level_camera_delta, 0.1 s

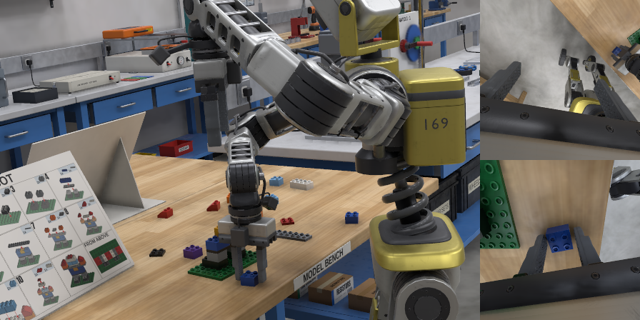R -29 610 1554, 0 100 0, 90 0 -44, 41. L -56 248 1278, 0 100 0, 9 0 100, 110. Base. Camera 628, -2 23 97, 100 8 0

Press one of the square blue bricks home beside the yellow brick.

R500500500500500500460 B500500500
